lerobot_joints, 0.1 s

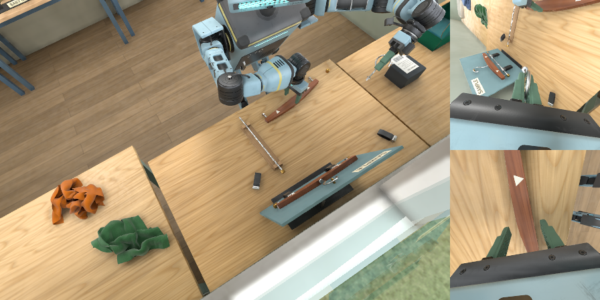R joints 134 15 -99 113 -80 81 -8, 394 -8 67, 0 -1 -100, -97 -23 0, 59. L joints 127 54 -69 84 126 -82 47, 568 236 279, 13 -73 -67, -13 66 -74, 4. Torso joints 358. Base. Camera 976 -520 1074, -43 9 -90, 44 89 -12
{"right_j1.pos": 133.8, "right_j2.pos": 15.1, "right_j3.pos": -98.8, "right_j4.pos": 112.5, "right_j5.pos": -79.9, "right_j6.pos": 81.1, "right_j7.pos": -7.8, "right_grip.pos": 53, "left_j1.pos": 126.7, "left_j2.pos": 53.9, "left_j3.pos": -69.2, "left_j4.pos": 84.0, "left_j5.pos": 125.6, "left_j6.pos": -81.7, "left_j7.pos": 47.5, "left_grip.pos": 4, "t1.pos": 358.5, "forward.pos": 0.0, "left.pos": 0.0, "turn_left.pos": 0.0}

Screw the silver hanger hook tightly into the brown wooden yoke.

{"right_j1.pos": 132.8, "right_j2.pos": 15.4, "right_j3.pos": -99.6, "right_j4.pos": 112.8, "right_j5.pos": -81.3, "right_j6.pos": 80.4, "right_j7.pos": -7.7, "right_grip.pos": 52, "left_j1.pos": 126.7, "left_j2.pos": 53.9, "left_j3.pos": -69.2, "left_j4.pos": 84.0, "left_j5.pos": 125.6, "left_j6.pos": -81.7, "left_j7.pos": 47.4, "left_grip.pos": 0, "t1.pos": 358.5, "forward.pos": -0.1, "left.pos": 0.1, "turn_left.pos": 0.0}
